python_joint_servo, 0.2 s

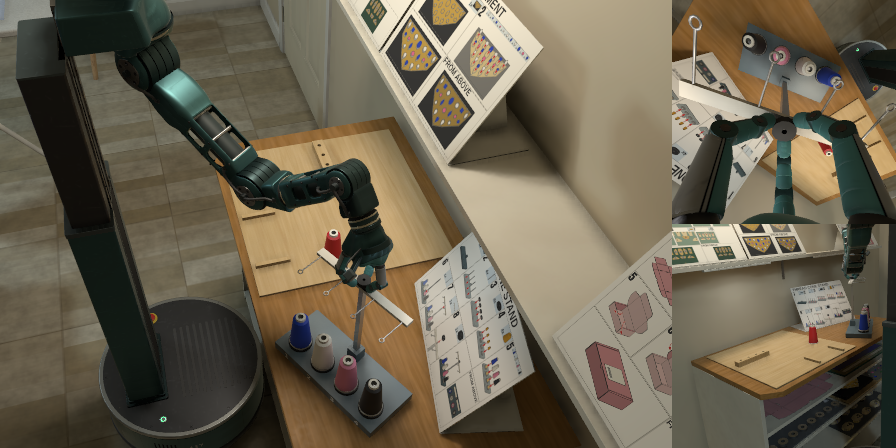R joints 51 50 80 -12 -92 -166, 426 -460 325, 0 0 -100, -35 94 0, 26, tips 0 -21 153, 19 11 153, -19 11 153. Torso joints 770. Base. Camera 90 -1262 1440, 21 64 -74, 96 -28 4
arm.servo_j([0.886, 0.877, 1.396, -0.209, -1.599, -2.889])
arm.gripper.move(0.026)
arm.move_thumb(0.000, -0.021, 0.153)
arm.move_index(0.019, 0.011, 0.153)
arm.move_middle(-0.019, 0.011, 0.153)
torso.move(0.770)
base.move(0.000, 0.000, 0.000)

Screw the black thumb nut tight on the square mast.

arm.servo_j([0.873, 0.885, 1.379, -0.275, -1.610, -2.805])
arm.gripper.move(0.010)
arm.move_thumb(0.000, -0.017, 0.151)
arm.move_index(0.013, 0.008, 0.150)
arm.move_middle(-0.014, 0.008, 0.150)
